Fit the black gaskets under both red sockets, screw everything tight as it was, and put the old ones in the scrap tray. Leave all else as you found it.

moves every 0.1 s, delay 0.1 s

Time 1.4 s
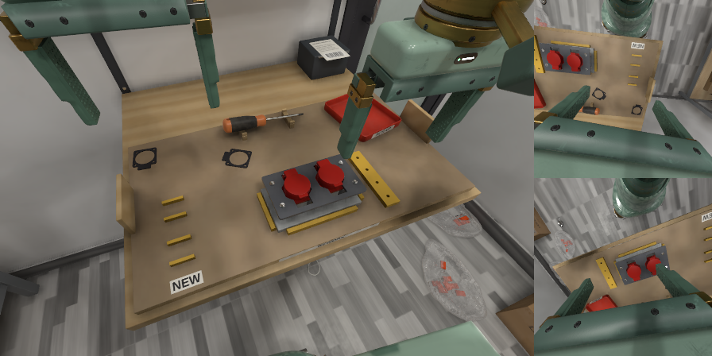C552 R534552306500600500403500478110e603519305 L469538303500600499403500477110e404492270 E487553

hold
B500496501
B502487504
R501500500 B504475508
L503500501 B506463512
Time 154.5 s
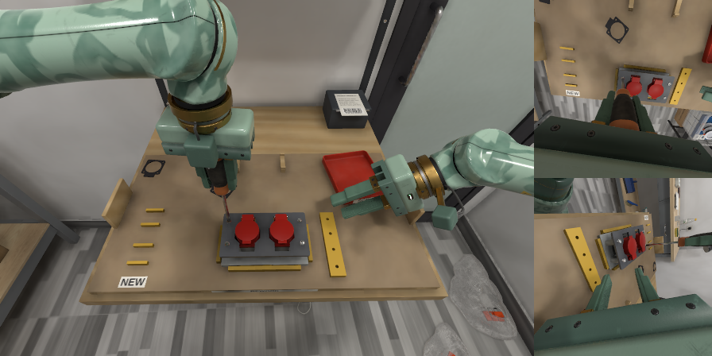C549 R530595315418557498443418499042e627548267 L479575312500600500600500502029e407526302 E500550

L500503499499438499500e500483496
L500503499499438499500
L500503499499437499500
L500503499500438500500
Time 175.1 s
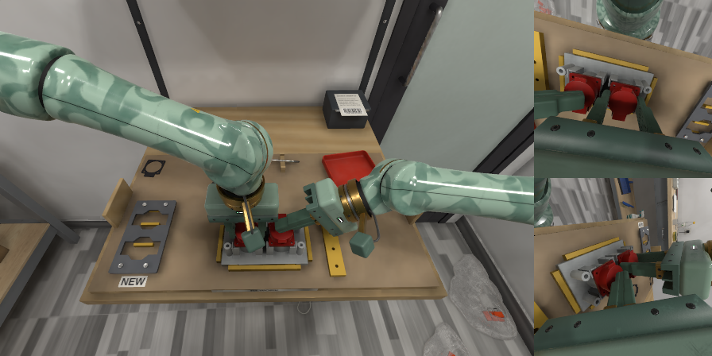C549 R502601309417555499445417498000e614557283 L488607307500600500400500498044e421523306 E500550

L500491502
L501486502
L501482501
L501479501
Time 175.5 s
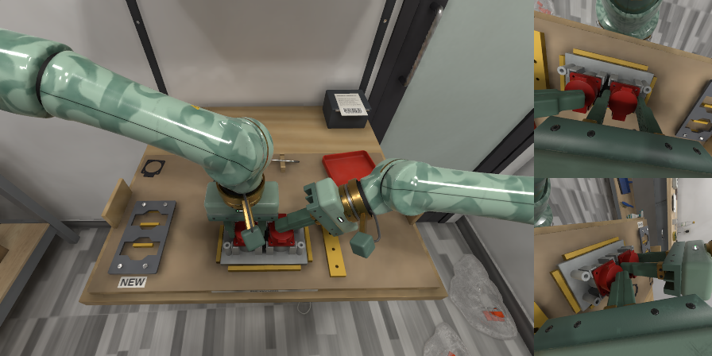C549 R502601308417555499445416499000e614557283 L488605306500600500400500498044e421522306 E500550

L501478501
L500468501
L500468501
L499483500
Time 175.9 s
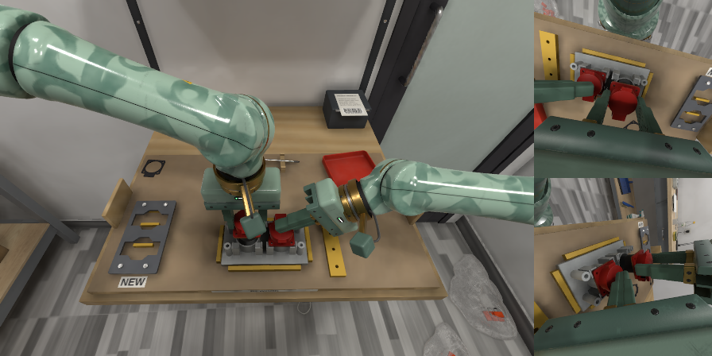C549 R502601309417555499445417498000e614557283 L488594307501600501400501498044e420514304 E500550

L499507500
hold
hold
hold
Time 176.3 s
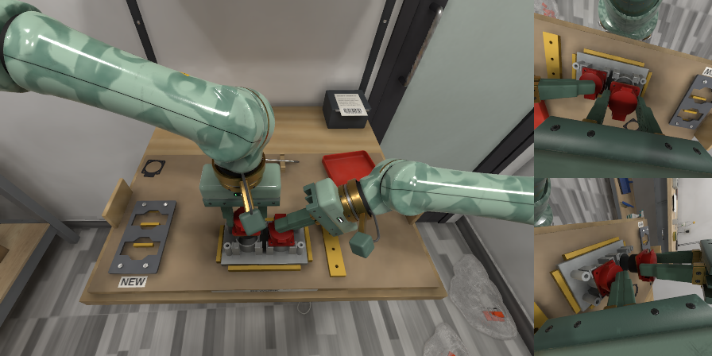C549 R502601309417555499445417498000e614557283 L488595307500600500400500498044e420515304 E500550

hold
hold
L499501500
hold
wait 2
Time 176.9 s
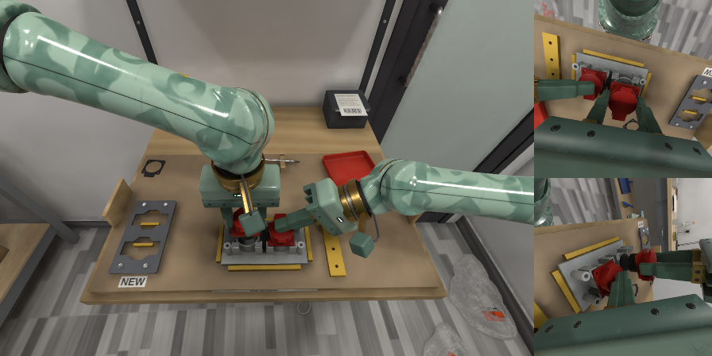C549 R502601309417555499445417498000e614557283 L488596306500600500400500498044e420515304 E500550

R503505499 L500489502500500498500
R505497499 L501480503500500493500
R508486499 L505480506500500479500
R510474500500500500512 L509486508500500465500
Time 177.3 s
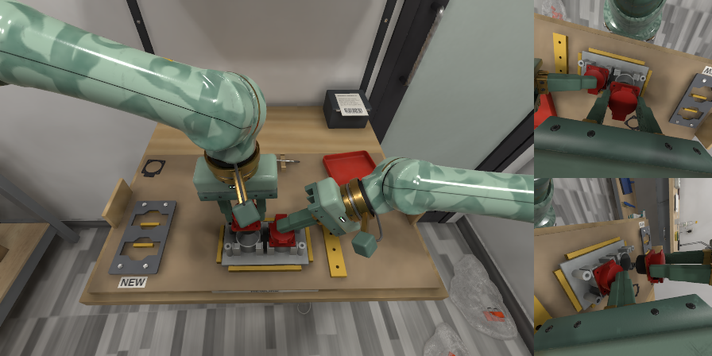C550 R504599308418557498443418499000e615555282 L489590307514599500401514498044e411516301 E500550

R508470504500500506500 L509490510500500456500
R506469510500500513534 L508490512500500453500
R503473515500500521500 L508489512501500452500
R500477518500500527517 L508487512501500452500
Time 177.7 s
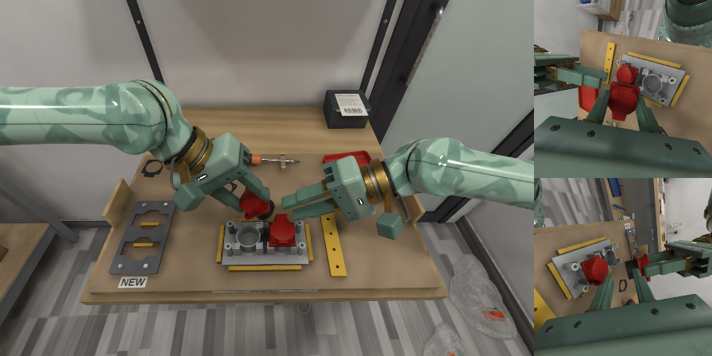C549 R507587311411546498454411499034e619554278 L493585312565576500424565498044e391534293 E500550

R499481519500500527500 L505487512501499454500
R500484518500500524509 L503488512501499458500
R501487515500501520500e486538489 L502490510501499464500
R501489511500501516500e485536489 L501491508501499470500
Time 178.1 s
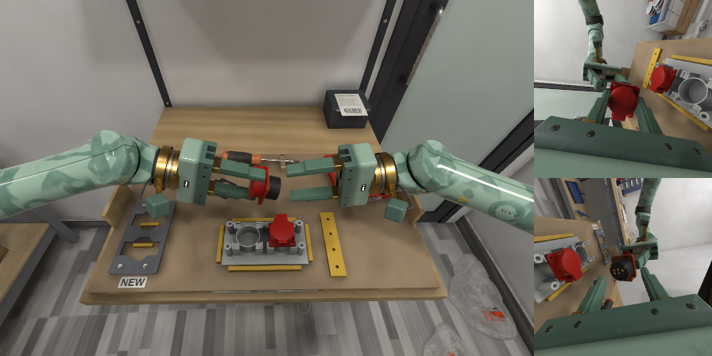C549 R507580318401513498487401499060e617568273 L495580317597523501477597499044e380562277 E500550

R501493506500501510500 L500494505501499481500e514542480
R500497503500500505500 L500498502500499491500
hold
hold
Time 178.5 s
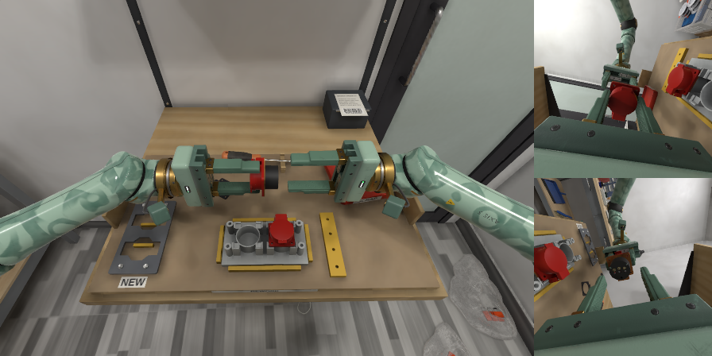C549 R507578321400500498500400499060e613577270 L494578319600500503500600500044e385579269 E500550

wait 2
L500499499
L500499498
hold
R500500499 L501499499
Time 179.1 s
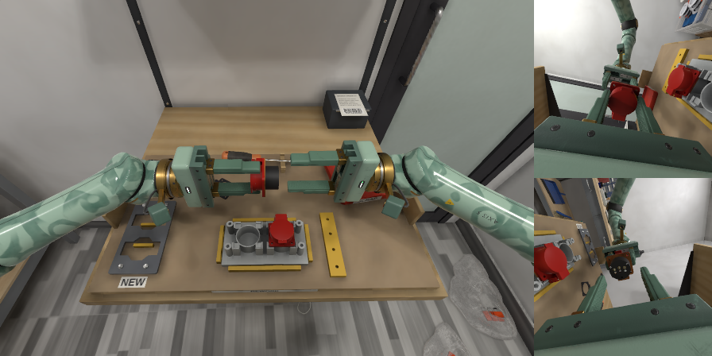C549 R507578321400500498500400499060e612578270 L494578319600500503500600500044e385580269 E500550

hold
hold
R492501498e494507501
R483503496e488514502
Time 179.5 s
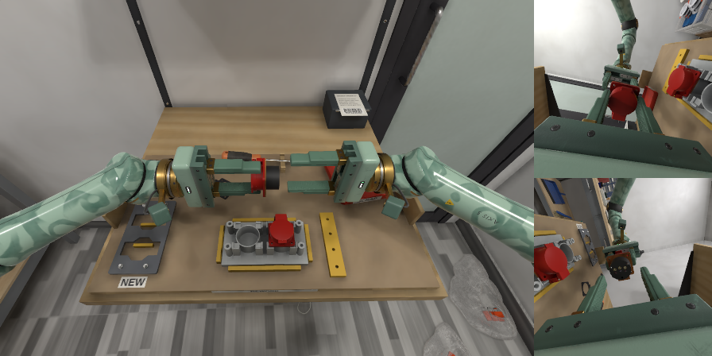C549 R505578321400500498500400499060e611579270 L495578319600500503500600500044e385580269 E500550

R481503496e486516502
R483501498e487513502
R485500499e489508503
R487500499
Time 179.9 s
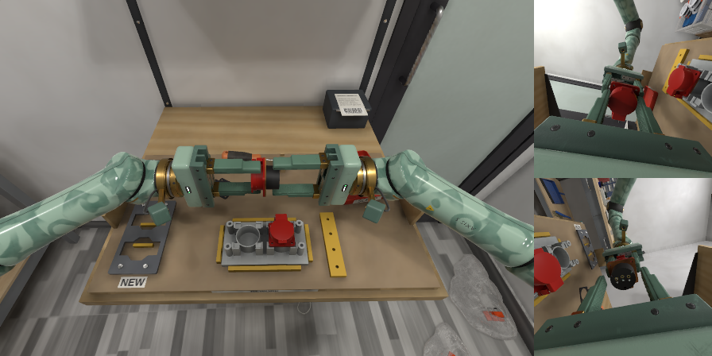C549 R498579320400500498500400500060e606584271 L495577319600500503500600500044e385579269 E500550

R492500499
hold
hold
R501499499500500500485
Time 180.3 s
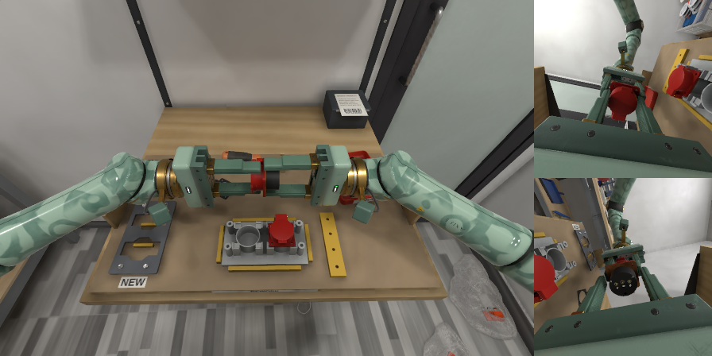C549 R496579319400500498500400500060e605585272 L495578319600500503500600500044e385580269 E500550

hold
hold
R500500500500500500493
hold
hold
R500500500500500500504
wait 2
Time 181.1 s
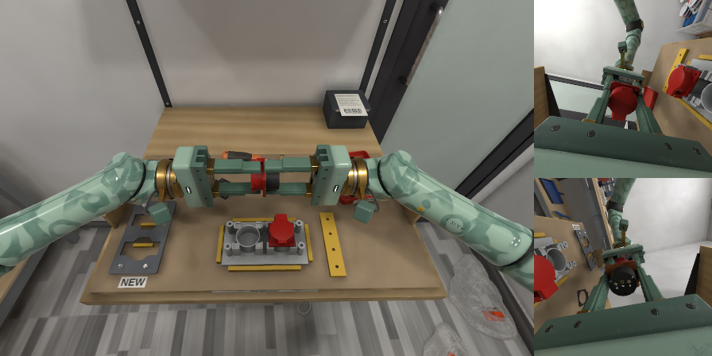C549 R496579319400500498500400500049e605585272 L495578319600500503500600500044e385580269 E500550

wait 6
R505500499
R510500500
R514499500
R515500501
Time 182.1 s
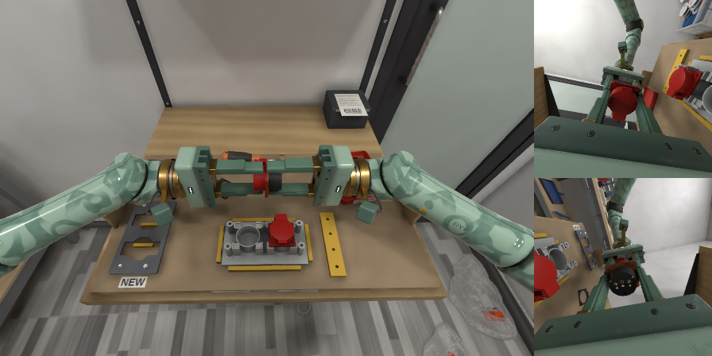C549 R498579319400500498500400500049e606584271 L496578318600500503500600500044e386580270 E500550

R512500501500501500500 L493500501
R505500501500501500510
R502499500500500500508
R502499500
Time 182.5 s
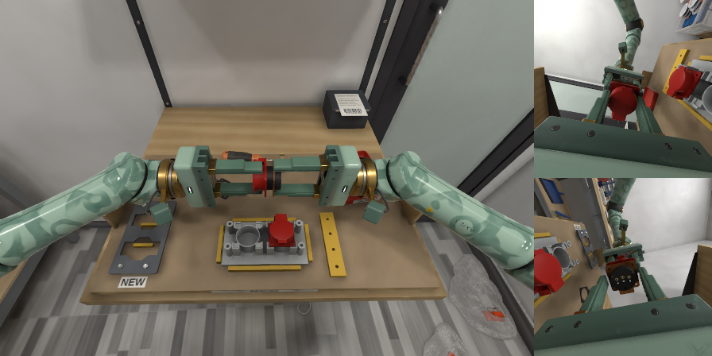C549 R500579320400500498500400500057e607584270 L494578319600500503500600500044e385580269 E500550

hold
R499500499
R493500499
R488499499
R491499500
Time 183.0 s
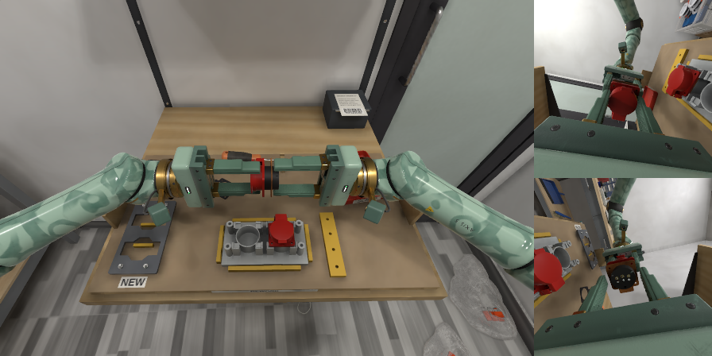C549 R498579319400500498500400500057e605585271 L494578319600500503500600500044e385580269 E500550

hold
hold
R500499499500500500485
hold
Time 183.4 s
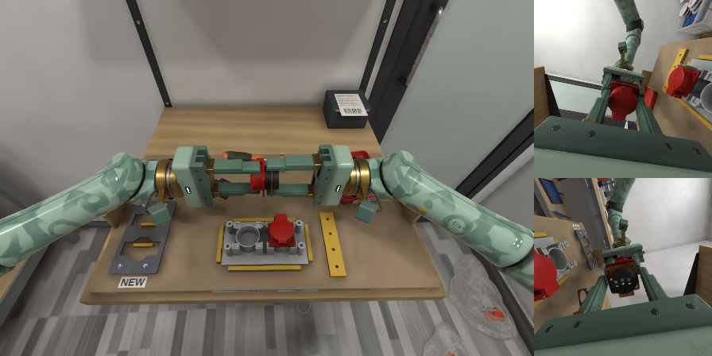C549 R497579320400500498500400500049e605585272 L494578319600500503500600500044e385580269 E500550

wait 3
R500500499500500500490
R501500499
R504500500
R507499500
R509499500
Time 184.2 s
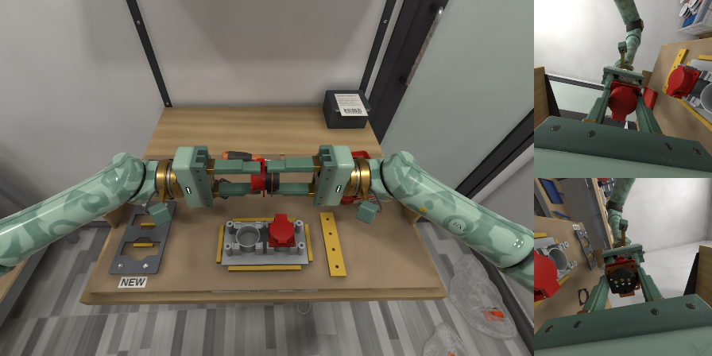C549 R497579319400500498500400500049e605585271 L495578319600500503500600500044e385580269 E500550

R511500500
R513500500
R515500501
R517500501e506502490
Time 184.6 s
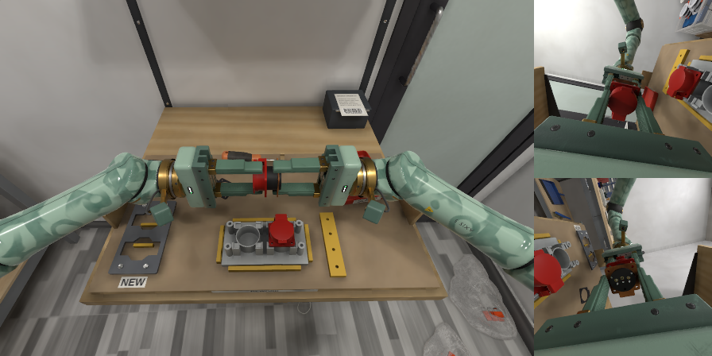C549 R500579319400500498500400500049e607584270 L495578318600500502500600500044e385580270 E500550

R517499501e505503489
R516500501e506501491
hold
R500500500500500500503
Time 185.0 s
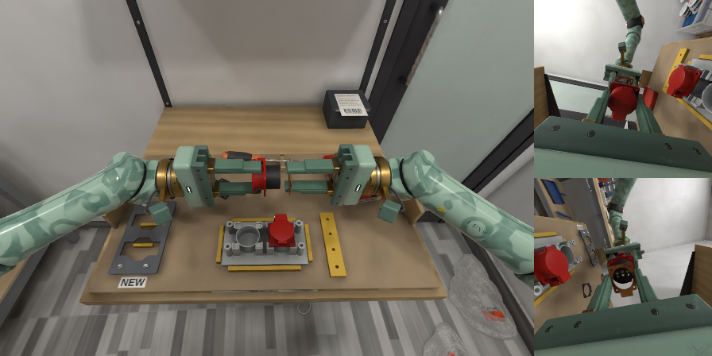C549 R506579320400500498500400500039e609584267 L494578319600500503500600500044e385580269 E500550

R499499500
hold
hold
hold
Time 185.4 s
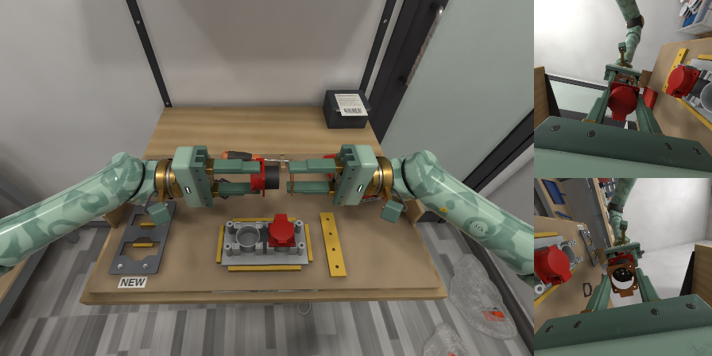C549 R506579320400500498500400500042e609584267 L494578319600500503500600500044e385579269 E500550

R510500501500500499490 L496501501504504508500e498492506
R521501503500500495490e510492495 L492503502508508517500e496479515
R527505509500500483490e516478504 L486505504512513527500
R527508516501499470500e517461518 L481506506515516534500
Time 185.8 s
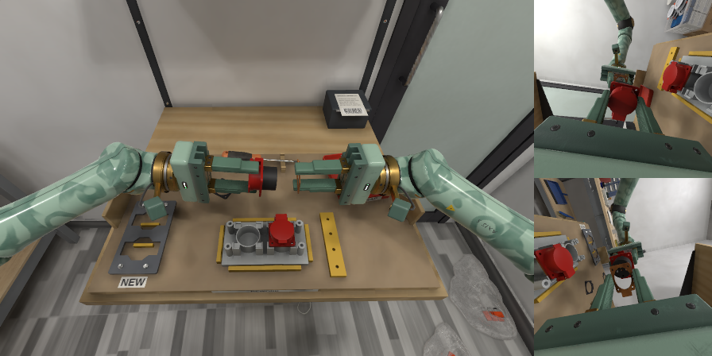C549 R512579321400506498494400500033e613580266 L492579319599516496484598508044e383571275 E500550

R527510522501499460500 L475507509517518540500
R527511526501500454500 L472506510519520543500
R529511528501501451500 L470505511520521545500
R531509529501501451500 L469503513520521545500
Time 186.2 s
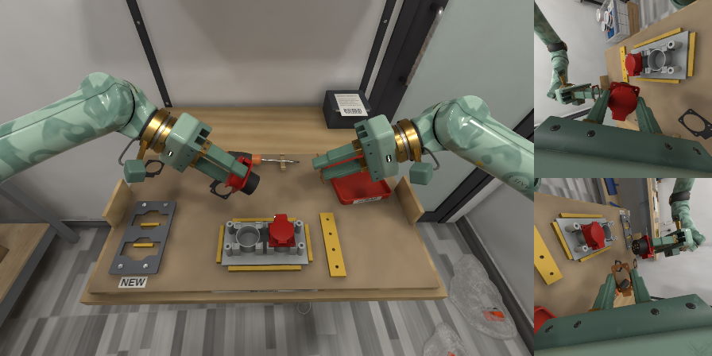C549 R521583329415553497447415498027e616564277 L483582322575564484445575537044e386555286 E500550

R533506529501501451500 L467502514520522544500
R534506529501500451500 L466500515520526541500
R535511530501500458500 L464500517517535530500
R534519530501500469500 L463501519511544518500
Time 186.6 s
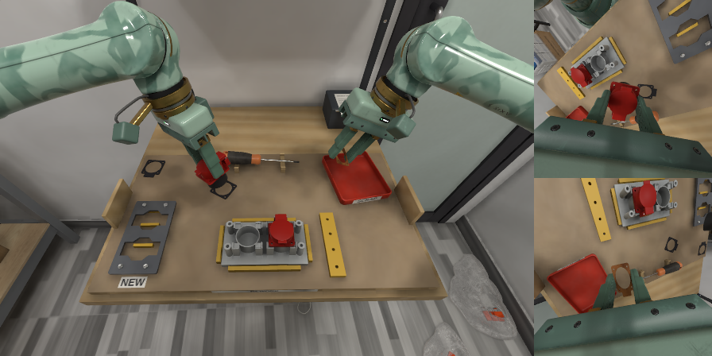C549 R537587343478597500403478498027e601542297 L468583329512599495437511577044e397534298 E500550

R530529528500500482500 L463503519505551508500
R525534524500500493500 L465504518501553502500
R519530518 L466505517500553500500
R513522512 L466505517499552500500
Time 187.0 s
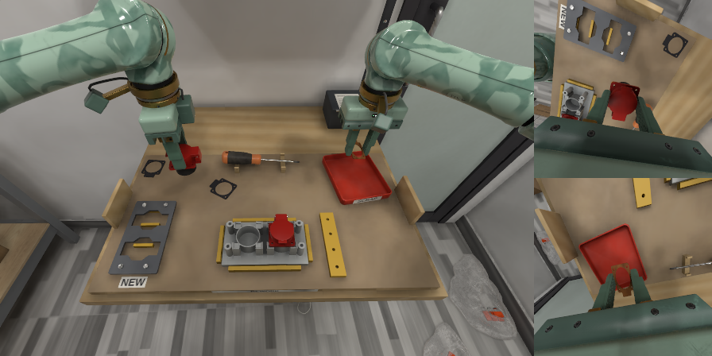C550 R549597354500600500400500499027e597544299 L454584336500600500495500600044e395538296 E500550

R506513505 L465507517498553499500
L465510517496553497500
L465512517495552497500
L466513516494552497500
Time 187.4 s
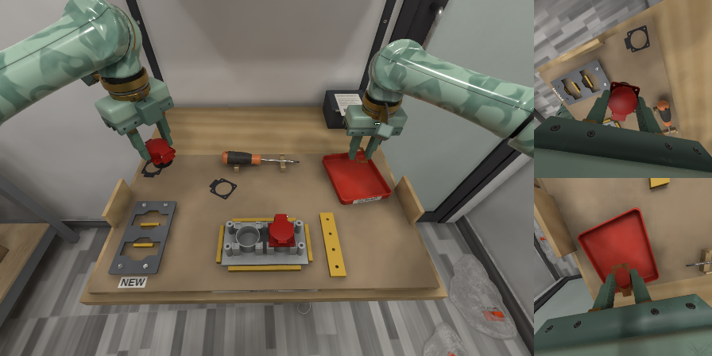C549 R552604357500600500400500498027e596548299 L437587345502600495573502569044e391548293 E500550

L468512515495549497500
L472511513495544497500
L477508510496534498500
L484506507497524499500e506501504
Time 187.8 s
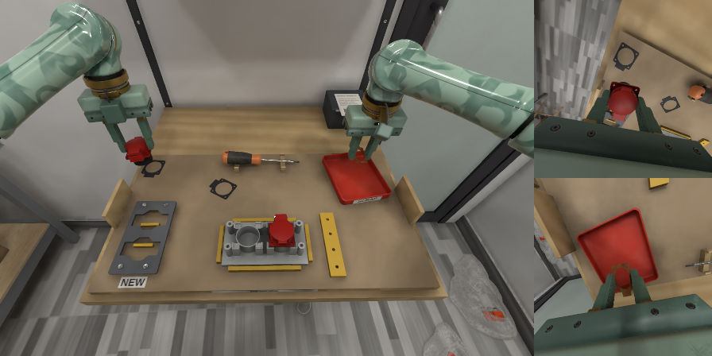C550 R552604357500600500400500498027e596548299 L425592351501599487599501514044e394552293 E500550

L492502504499513499500e502498502
L498500501500505500500
R500499500
hold
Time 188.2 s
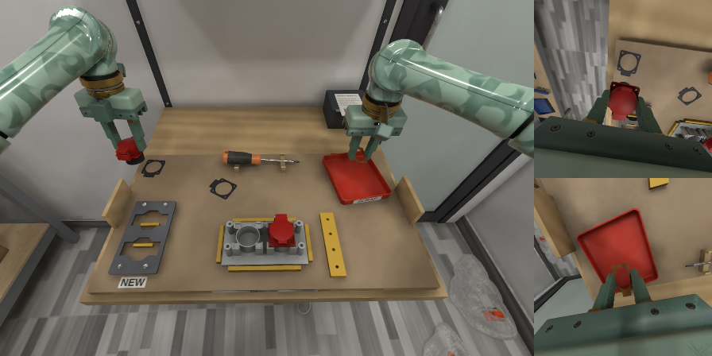C549 R552604357500600500400500498027e596548299 L420593353499599485600500491044e395552294 E500550

hold
R500509500 L502508509498500500500
R500518500 L504516518495499500500
R500523500 L505524522494499500500
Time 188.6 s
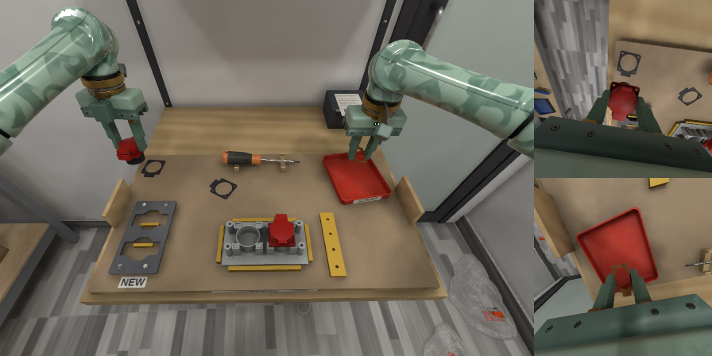C549 R552606357500600500400500498027e596550299 L421596356499598483600499491044e402553298 E500550

R500522500 L504526520495499501500
R500520499 L502524511497500501500
R500516499 L501520503
R500510499 L499516500
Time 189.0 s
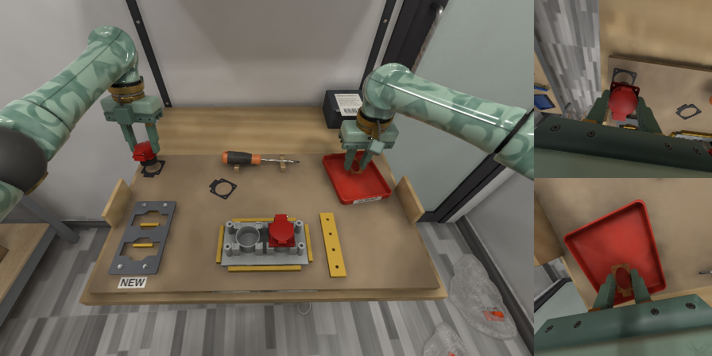C550 R552615357500600500400500498027e594554298 L422606362499597476600499492044e415555303 E500550

R500503499500500500535 L499511499
L500505500
hold
R500499500
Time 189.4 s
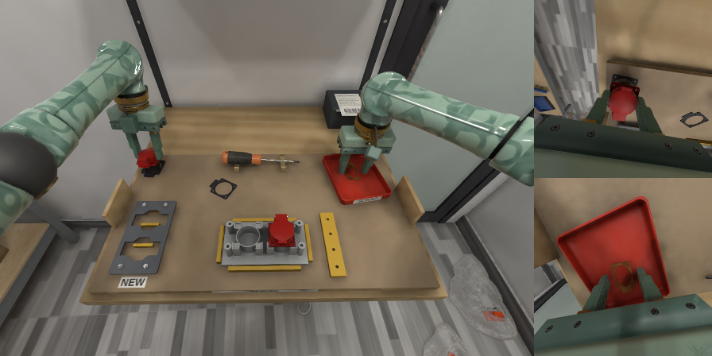C549 R552617357500600500400500498062e594555299 L422610362499597476600499492044e416556303 E500550

hold
hold
R500498499
R500488499 L500501499
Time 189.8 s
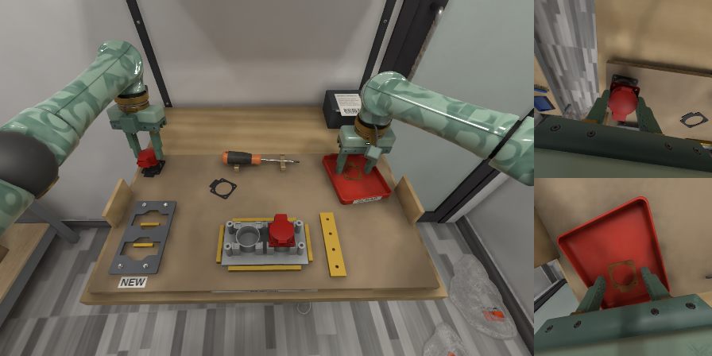C549 R552617357500600500400500498062e594555299 L422610362499597476600499492044e416556303 E500550

R500477499
R500467498
R498463492
R496465480
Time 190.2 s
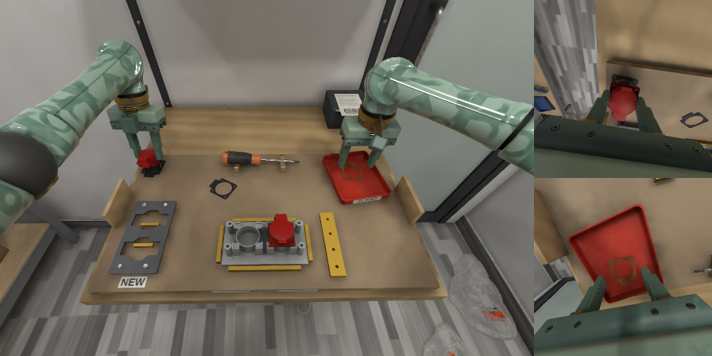C549 R552607356500600500400500498062e597548299 L422610362499597477600499492044e415556303 E500550

R494470467500500500497
R491475458
R490479454
R490481453
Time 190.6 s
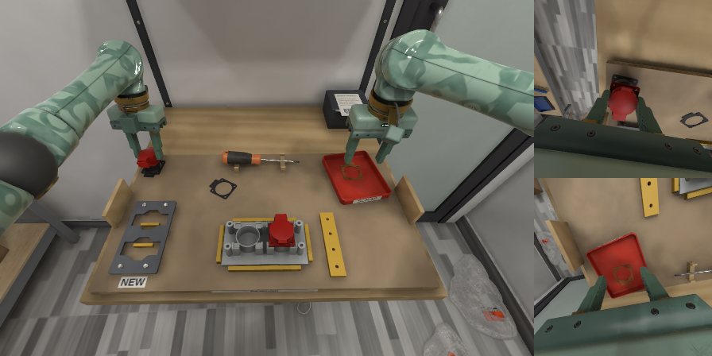C549 R550595345500600501400500498059e603543295 L422610362499597477600499492044e415556303 E500550

R491482453
R491482453
R491482456
R492486464
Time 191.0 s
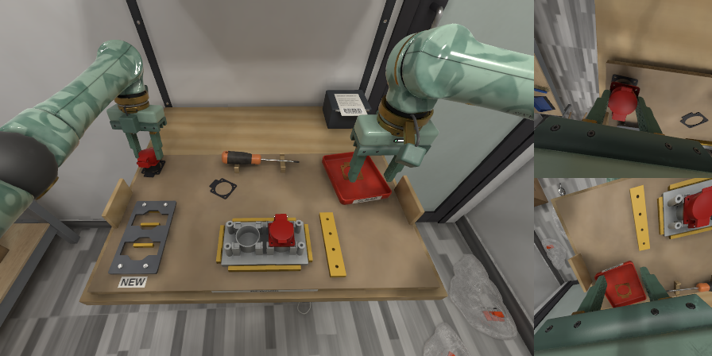C549 R546588326500600501400500498059e610536290 L422610362499597477600499492044e415556303 E500550

R494490473
R497494485
hold
R500500499499500499500
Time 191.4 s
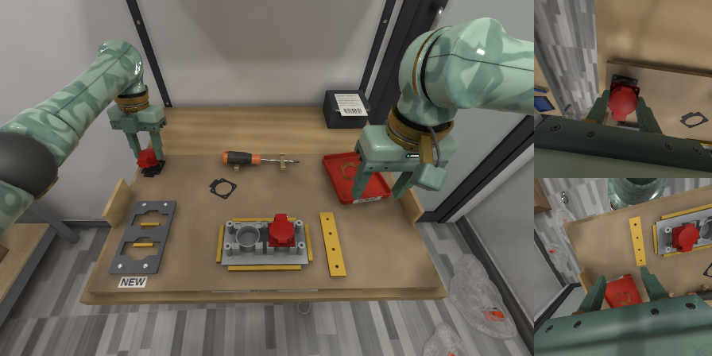C549 R544583314499600501400500498059e612532289 L422610362499597477600499492044e415556303 E500550

hold
hold
L500500502
L499500504
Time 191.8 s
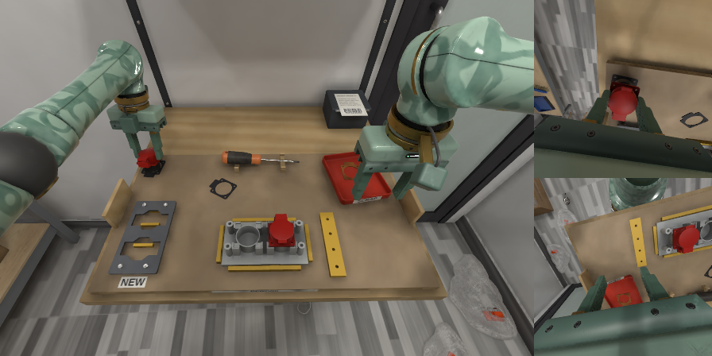C549 R544583314500600500400500498059e611532289 L422610362499597476600499492044e415556303 E500550

L500500505502500499500
L500500504504499499500
L500501502507500499500
L499501500510500499500
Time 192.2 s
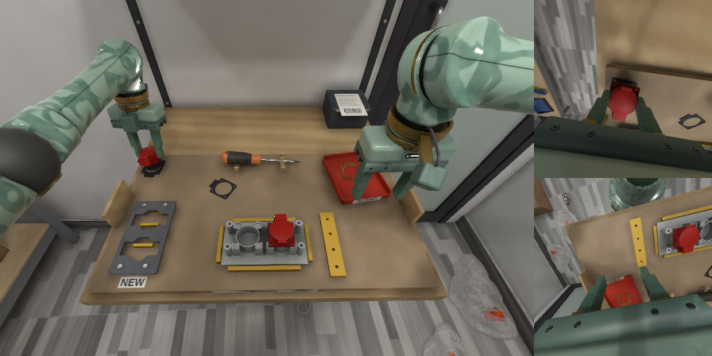C549 R544583314500600500400500498059e611532289 L422610364500598480600499493044e414557302 E500550

L499501498511500499500
L500502497510500499500
L500503497509500499500
L500503498509500499500
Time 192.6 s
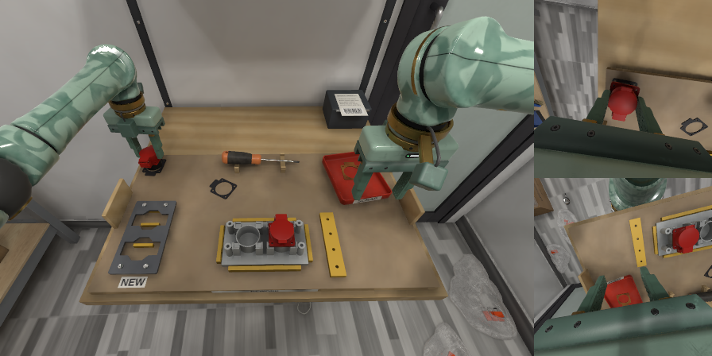C549 R544583314500600500400500498059e611532289 L422611364501600494600499492044e405561297 E500550

L500505498
L500506499
L500508499
L500509499
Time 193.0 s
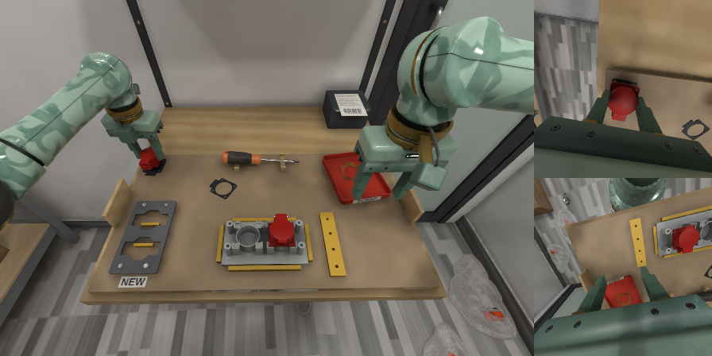C549 R544583314500600500400500498059e611532289 L422611364501600502600499492044e400564294 E500550

L500510499
L500509499
L500505499
L500499499
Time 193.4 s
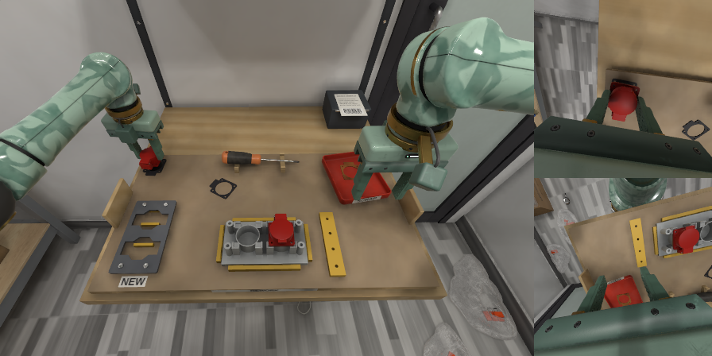C549 R544583314500600500400500498059e611532289 L422611364501600502600499492044e400564294 E500550

L500493499
L500486499500500500500
R500499499 L500481499
L500482500
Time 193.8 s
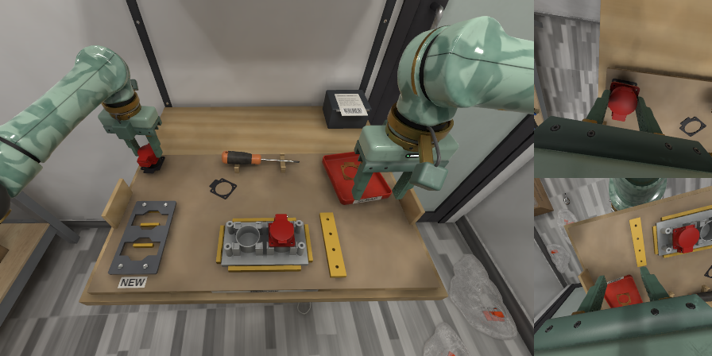C549 R544583314500600500400500498059e611532289 L422607363501600502600499492044e399563294 E500550

L500489500
hold
hold
hold
L505490495
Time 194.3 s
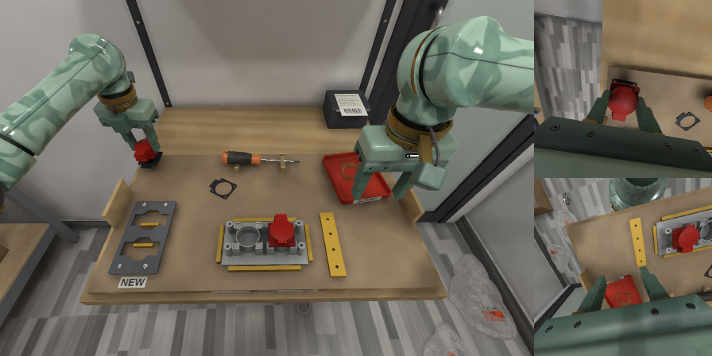C549 R544583314500600500400500498059e611532289 L422604363501600502600499492044e399561294 E500550

L512480489500499500500
L518473484500496500500
L522472481500490499500
L525477478499475499500
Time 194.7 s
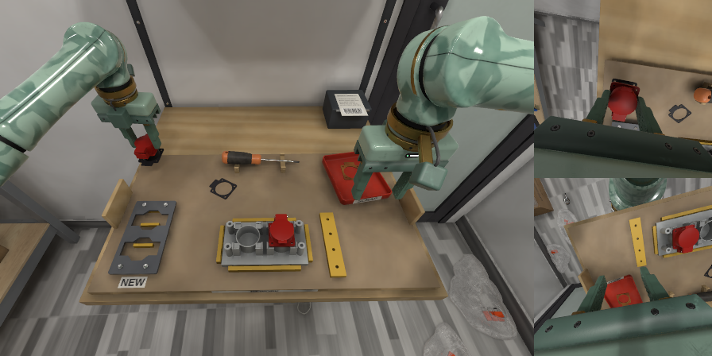C549 R544583314500600500400500498059e611532289 L428595359501600503600499496044e396556294 E500550

L527486476499460499500
L527493476499451500500
L526497477499448499500
L526499477499446499500
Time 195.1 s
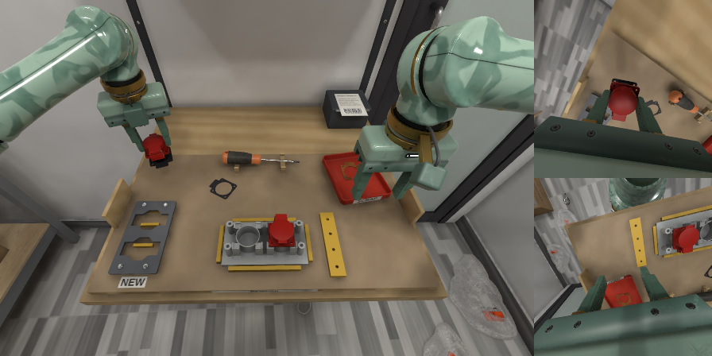C549 R544583314500600500400500498059e611532289 L437590350500600502590499543044e393551293 E500550

L526499476499446499500
L526499476499446499500
L526498477499446499500
L526498477499446500500
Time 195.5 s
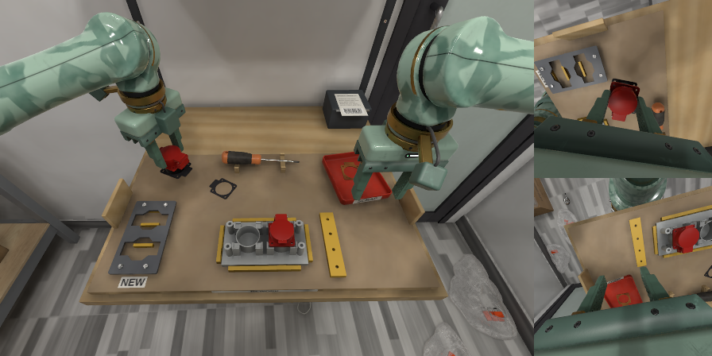C549 R544583314500600500400500498059e611532289 L448590341500600501533499594044e393544294 E500550

L526498477499446500500
L526499477499446500500
L526499477499446501500
L526498478499446501500
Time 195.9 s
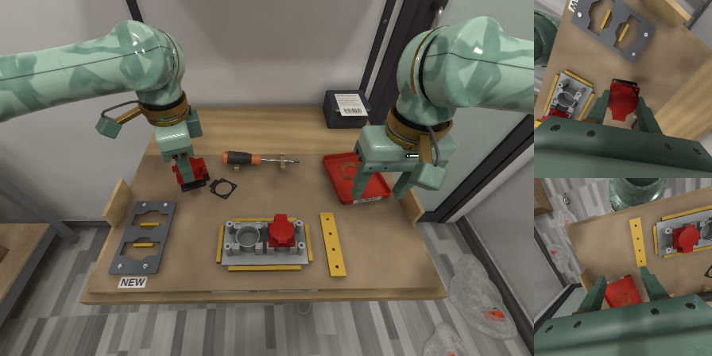C549 R544583314500600500400500498059e611532289 L459590331499600499456500590044e396535297 E500550

L526498478499447500500
L526499477499449500500
L526502476499454501500e519485507
L526506476499465501500
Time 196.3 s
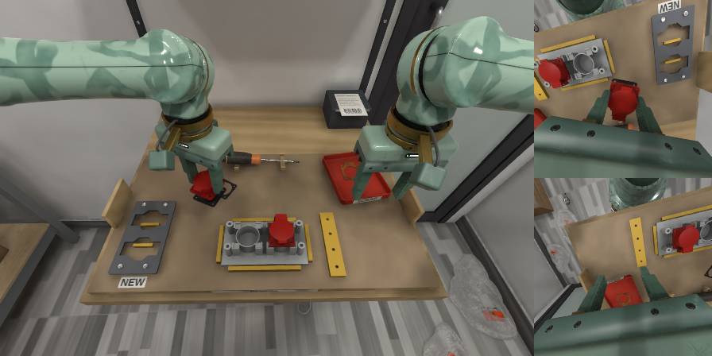C549 R544583314500600500400500498059e611532289 L470589322499600497406500534044e403526300 E500550

L526510478500478500500
L525513479500489499500
L523514479
L520513481
